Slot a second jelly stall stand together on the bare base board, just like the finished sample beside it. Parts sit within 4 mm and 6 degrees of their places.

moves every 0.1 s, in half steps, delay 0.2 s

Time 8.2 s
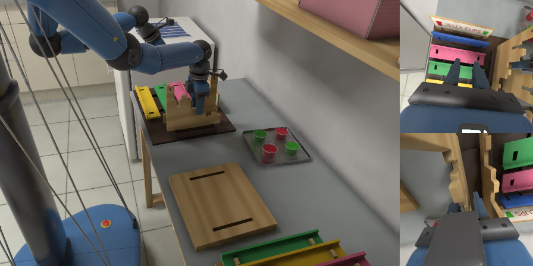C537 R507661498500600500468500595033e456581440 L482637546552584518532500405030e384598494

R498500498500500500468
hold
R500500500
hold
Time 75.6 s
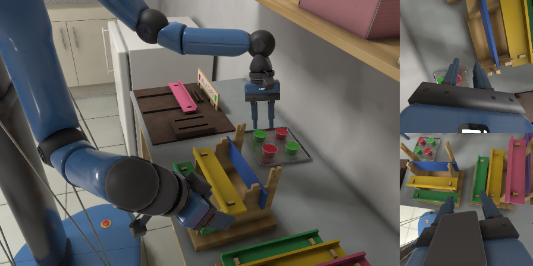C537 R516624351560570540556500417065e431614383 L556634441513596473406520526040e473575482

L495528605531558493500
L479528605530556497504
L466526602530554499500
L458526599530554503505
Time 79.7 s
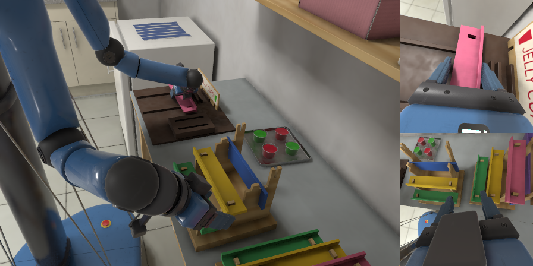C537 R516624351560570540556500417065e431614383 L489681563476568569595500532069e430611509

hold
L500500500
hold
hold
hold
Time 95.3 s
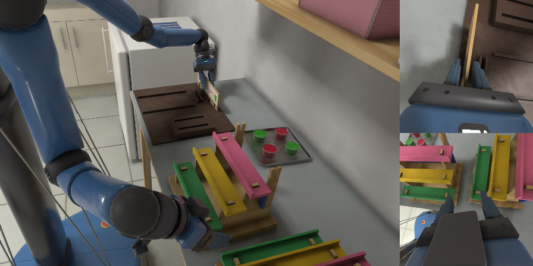C537 R516639351560570540556500417065e431629383 L521673563520580443405500468029e451602547

hold
hold
hold
hold
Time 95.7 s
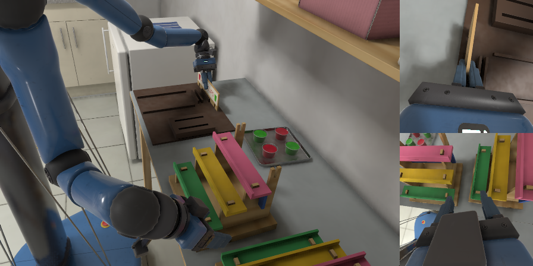C537 R516639351560570540556500417065e431629383 L521672563520580443405500468010e451602547

hold
L500484498
L501470494
L506456477500500498500
L508448459500500498500
L512450438502500496500
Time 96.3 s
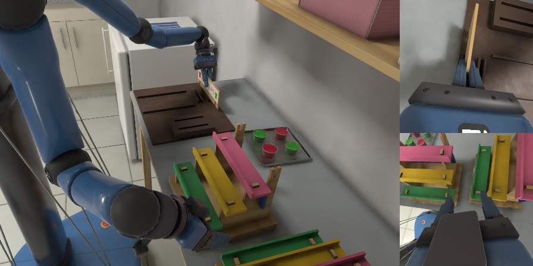C537 R516639352560570540556500417065e431629383 L522667561520580443405501467010e449606544

L518458420501500494500
L521466407499500494500
L522470403499500494500
L522472401
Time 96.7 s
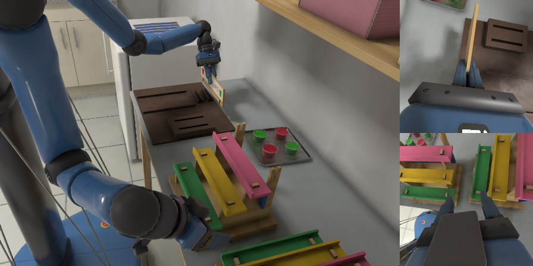C537 R516639351560570540556500417065e431629383 L525657544523580444406505467010e445614533

L522470401500502496500
L520468401499502494500
L520464403499500494500
L520462403
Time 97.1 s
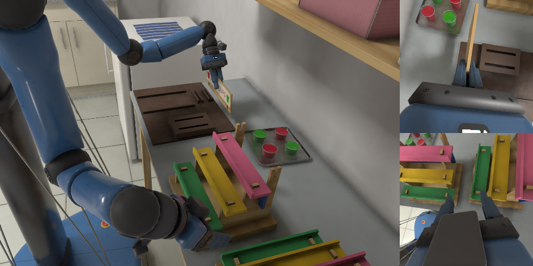C537 R516639351560570540556500417065e431629383 L530650522526579445406508468010e443618523

L520462403500500498500
L520460405500500498500
L518458406
L519456408500500498500
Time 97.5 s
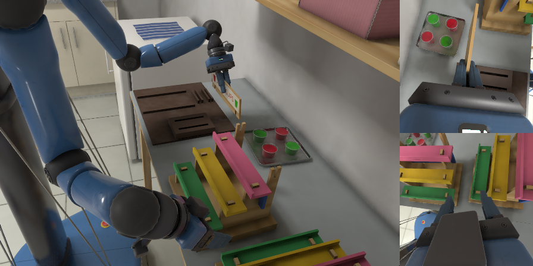C537 R516639351560570540556500417065e431629383 L535642501527579445406510468010e445619515

L519456408
L519454408
L519452408
L519450408
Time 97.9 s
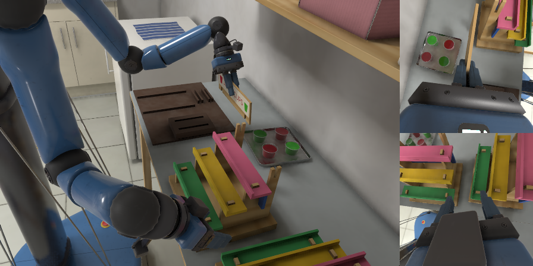C537 R516639351560570540556500417065e431629383 L540632480528579445406511468010e449616507

L519452408498500500500
L519452410
L517454408498500502500
L514460404498500504500
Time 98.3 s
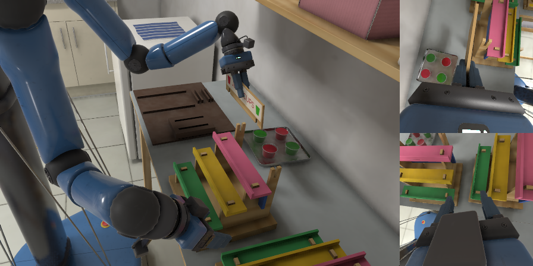C537 R516639351560570540556500417065e431629383 L544622459528579445406510468010e457611498

L512468402498500504500
L510482400498500504500
L508494399499500506500
L504504399499500506500
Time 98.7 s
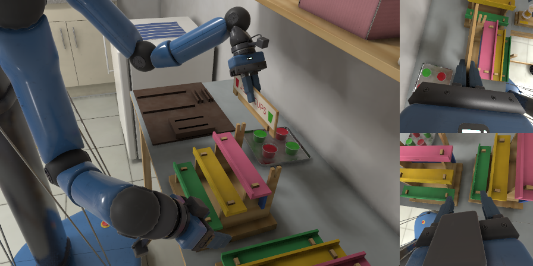C537 R516639351560570540556500417065e431629383 L547615437525579444406507467010e463604488

L500514403499500506500
L498518422499500506500
L496516446499500506500
L497508474
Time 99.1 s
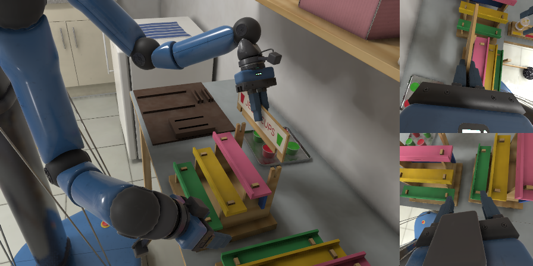C537 R516639351560570540556500417065e431629383 L548618414520580443405501468010e466597478

L499502494
hold
hold
hold
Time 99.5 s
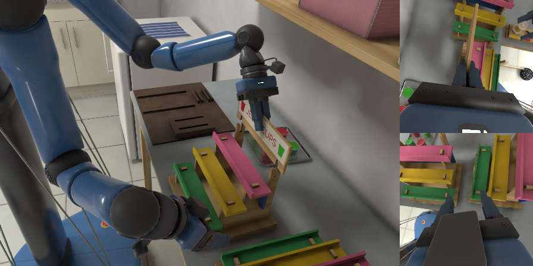C537 R516639351560570540556500417065e431629383 L548619412519580443405500468010e466596476

hold
hold
L500502500
L500506500
L500508500
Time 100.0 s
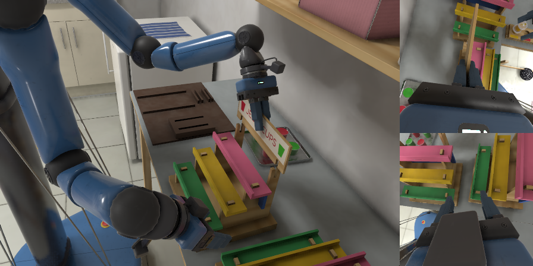C537 R516639351560570540556500417065e431629383 L548619412519580443405500468010e466596476

L500508500
L498508500
L498508500
L500510500
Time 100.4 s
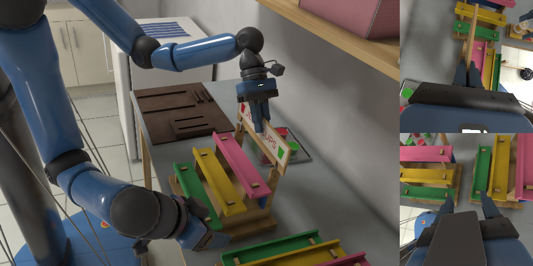C537 R516639351560570540556500417065e431629383 L548621412519580443405500468010e466596476

L500510500
L500510502
L498510502
L498510502
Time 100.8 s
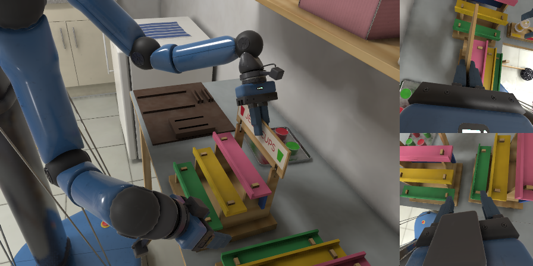C537 R516639351560570540556500417065e431629383 L548623412519580443405500468010e465597476

L500508500
L500508500
L498508502
L498510502
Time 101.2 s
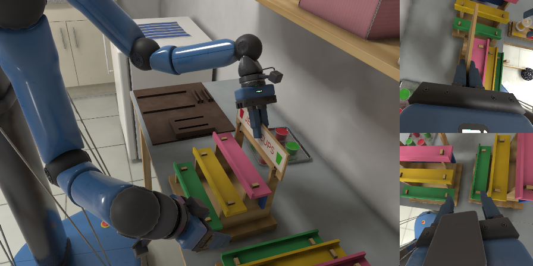C537 R516639351560570540556500417065e431629383 L548626413519580443405500468010e465598476

L500508500
L500508500
L500510500
L500510502
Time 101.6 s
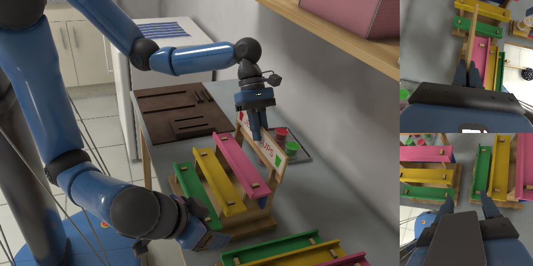C537 R516639351560570540556500417065e431629383 L548628413519580443405500468010e465598477

L498508502
L498508502
L498510502
L498510502
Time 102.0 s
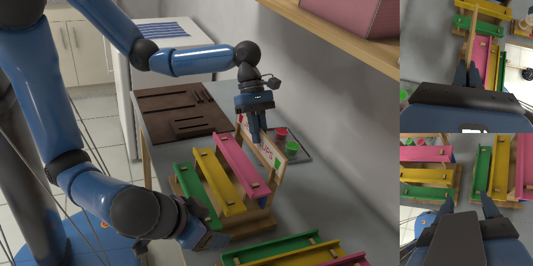C537 R516639351560570540556500417065e431629383 L548630413519580443405500468010e464599477

L498510502
L498510502
L498510502
L500510502
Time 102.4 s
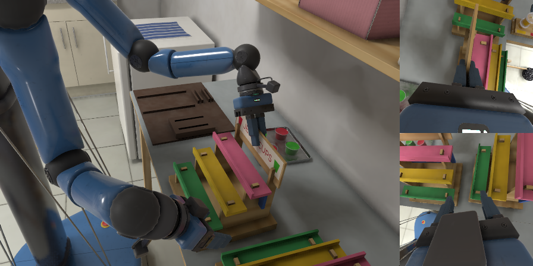C537 R516639351560570540556500417065e431629383 L548633413519580443405500468010e464600477

L500508504500500500500
L498510504
hold
hold
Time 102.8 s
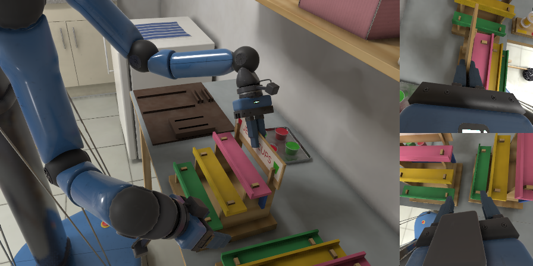C537 R515639351560569540556500417065e431629383 L547633413520580443405500467010e463600478

L500510500500500502518
L500508500
L500506502
L502498500
hold
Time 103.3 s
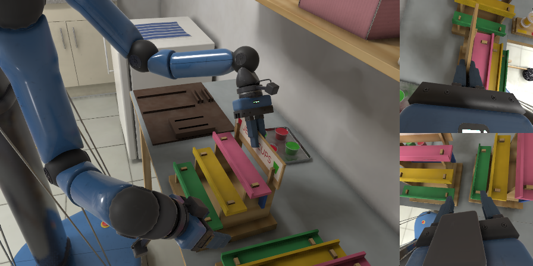C537 R516639351560570540556500417065e431629383 L547635413519580443405499467024e463600478

L498494500
hold
hold
hold
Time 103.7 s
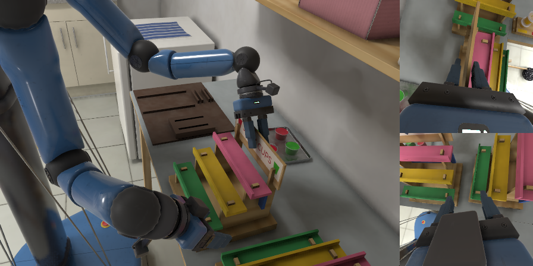C537 R516639351560570540556500417065e431629383 L547634413519580443405499467028e464600478

R506504521500500500496 L500500500500500498472
R515508545500500500479
R521512566 L500498500500500500500
R524514580498500500460
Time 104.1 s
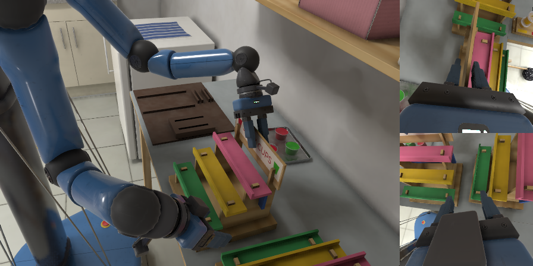C537 R517640355560570540556500417065e430629386 L547634413520580443405500467028e463600478

R529518587498500500466
R531518589500498500472
R527514588
R524510582500500502500
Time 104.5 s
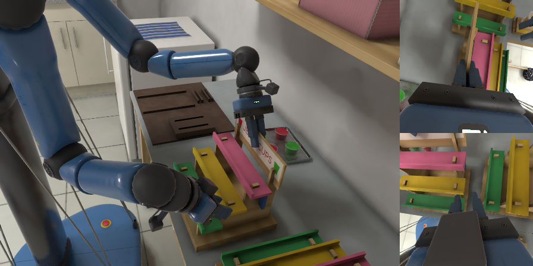C537 R523644373559570539556499417013e426630393 L548634413520580443406500467010e463600477

R518512562
R512516543
R506522521 L498500502
R503522506
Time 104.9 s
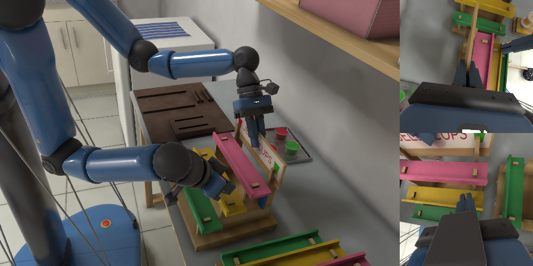C537 R527647389558571539556500417004e423631396 L548634413520580443406500467010e463600477

R500518500 L498502504
R498514500 L498502504
L498502504
hold
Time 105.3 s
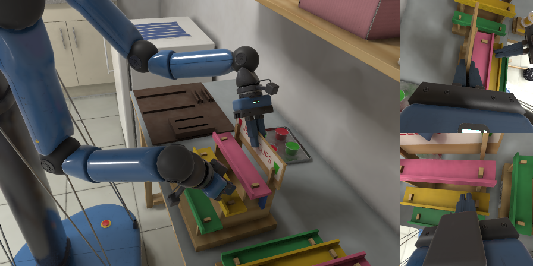C537 R528651390558571540556500417004e422631396 L547634414520580443405500467010e463600478

L498502502
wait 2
R500502502
R500504502
R500506500
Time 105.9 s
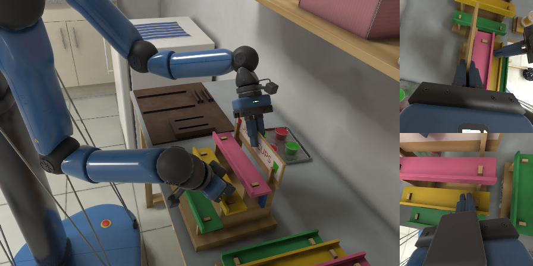C537 R528652390558571540556500417004e422631396 L547634414520580443405500467010e463600478

R500508500
R500510500
R500508500
R500508500
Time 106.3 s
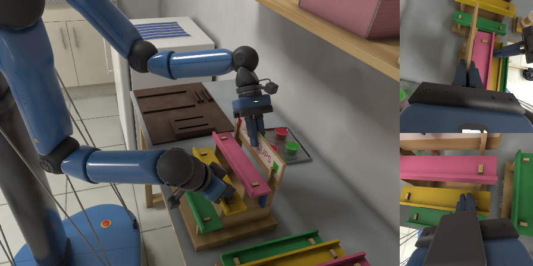C537 R528653390558571540556500417004e422631397 L547634414520580443405500467010e463601478

R500508500
R500510500
hold
hold
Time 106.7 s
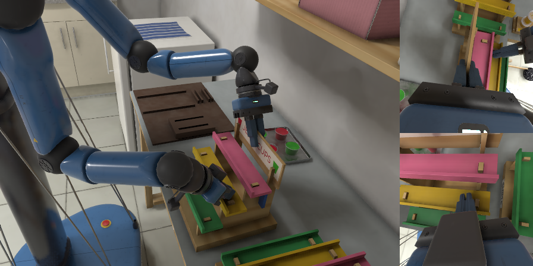C537 R528654390559570540556500417004e421631397 L547634414520580443405500467010e463600478

hold
R500494500
R500478502
R502452502
R504438502
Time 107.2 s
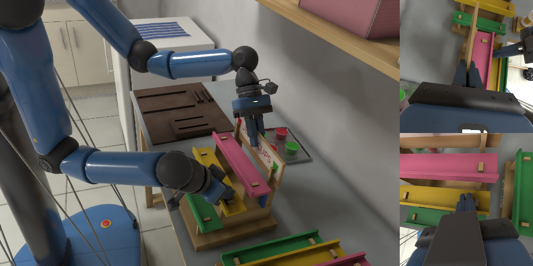C537 R528653390559571540556500417004e422631396 L547634414520580443405500467010e463601478

R519436508
R536444514
R552464519
R561484522
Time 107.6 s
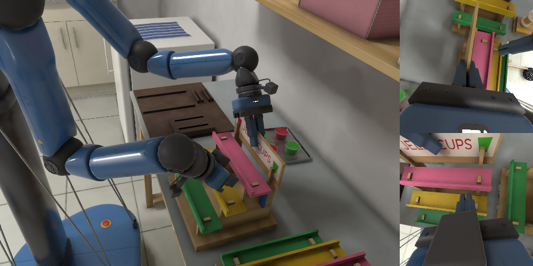C537 R531640392559571540556500417004e429630394 L547634414520580443405500467010e463601478

R548502517
R529516511
R513518505
R502512502
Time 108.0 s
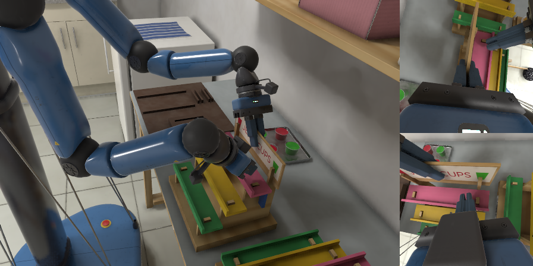C537 R542638396558571540556500417004e437629392 L547634414519580443405500467010e463601478

R498506500
R500502500
hold
hold
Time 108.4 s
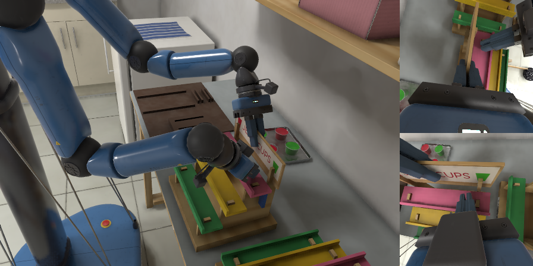C537 R543641396558571540556500417004e437629393 L547634414520580443405500467010e463601478

hold
R500500500
R500504500
R500508500
R500508500
R500508500
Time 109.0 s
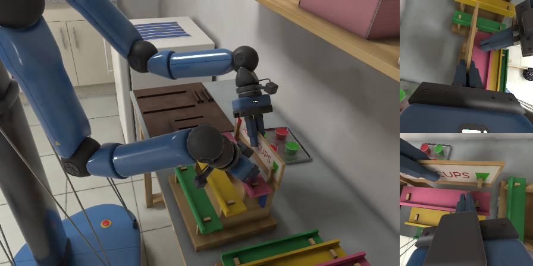C537 R543642396558571540556500417004e437629393 L547634414520580443405500467010e463601478

R498508500
R498508502
R500508502
R500510500
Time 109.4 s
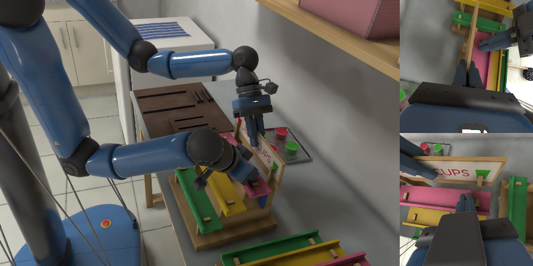C537 R543643396559571540556500417004e436629393 L547634414520580443405500467010e463601478

hold
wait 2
R498498500
R496486498500500502506 L500502500500500500518
R489470491
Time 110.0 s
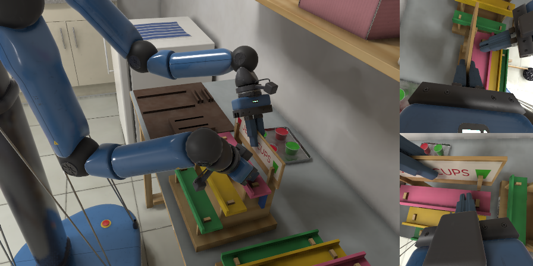C537 R543643396559570540556500417004e436629393 L547634414520580443405500467010e463601478

R476460482500500500517
R461464470
R448472461500500500525 L500498500
R441478454
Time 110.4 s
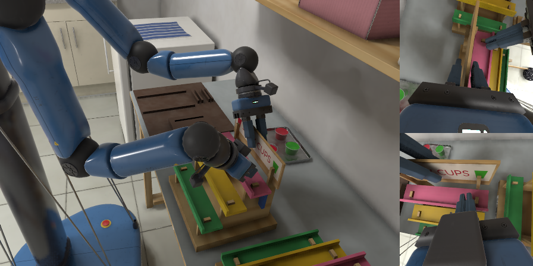C537 R539636393559571540556500417018e435629392 L547634414520580443406500467028e463601478

R439482452500498500515
R439484452
R441484454500500500508
R452488461
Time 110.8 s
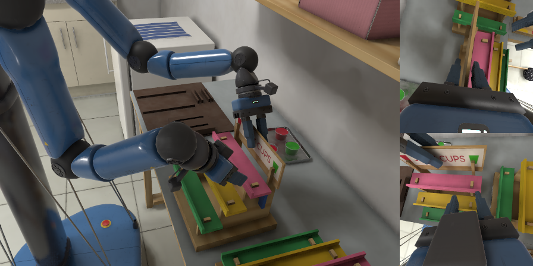C537 R525632383559570540557500418049e429630392 L547634414520580443405500467028e463601478

R465492471
R480494486
R494498497
hold
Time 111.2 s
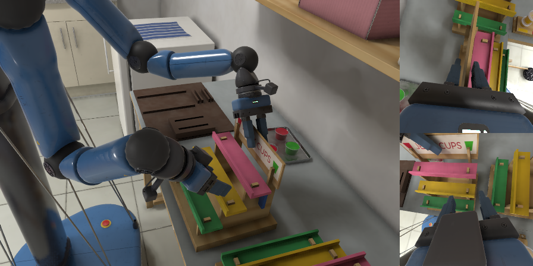C537 R516629375559570540556500417057e427630392 L547634414520580443405500467028e463601478

hold
L498486504
L495470511500500500503
L490458517
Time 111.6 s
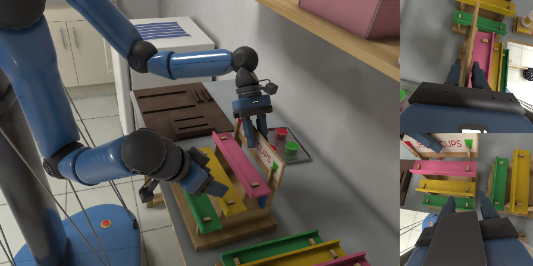C537 R516629375559570540557500418057e427630392 L547634414520580443405500467028e463601478

L482452522498500498508
L469456527495500492500
L453466535493500489512
L440478540490500485500
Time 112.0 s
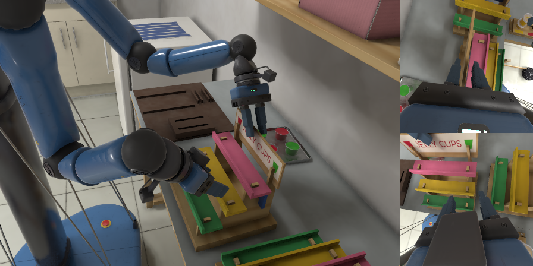C537 R516629375559570540557500418057e427630392 L544624418521579442406501467036e460605481

L432486543488500483509
L430490541488500481500
L432490539490500483504
L443492534491502487500
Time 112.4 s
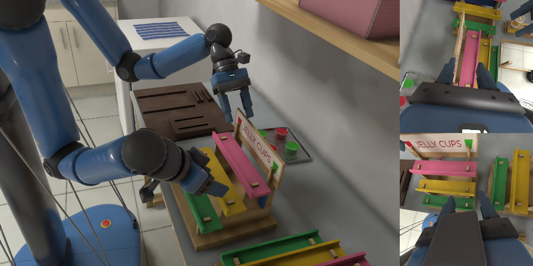C537 R516629375559570540557500418057e427630392 L530619427531571437406510466053e444618489

L460496524493502489500
L479498512
L494500503
hold
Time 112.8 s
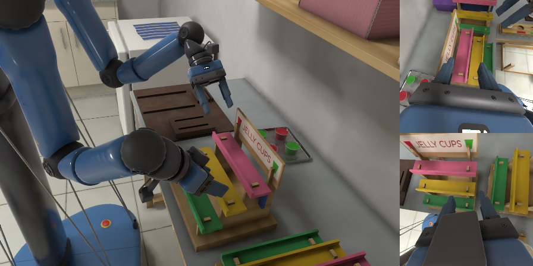C537 R516629375559570540557500418057e427630392 L519618434537564433408518466057e433624494

hold
hold
hold
hold
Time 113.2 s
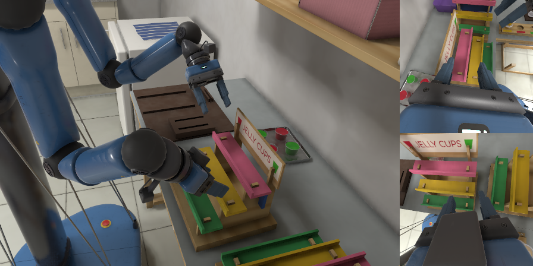C537 R516629375559570540557500418057e427630392 L519618434537564433408518466057e433624494

hold
hold
hold
hold
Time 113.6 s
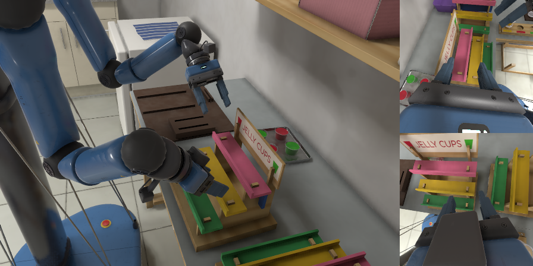C537 R516629375559570540557500418057e427630392 L519618434537564433408518466057e433624494

hold
hold
hold
hold
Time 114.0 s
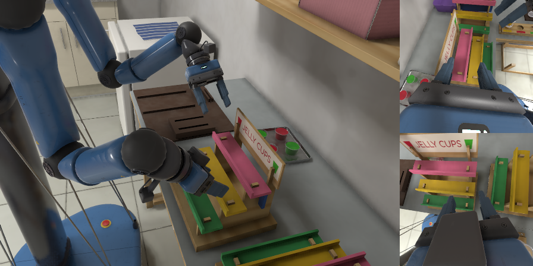C537 R516629375559570540557500418057e427630392 L519618434537564433408518466057e433624494

done
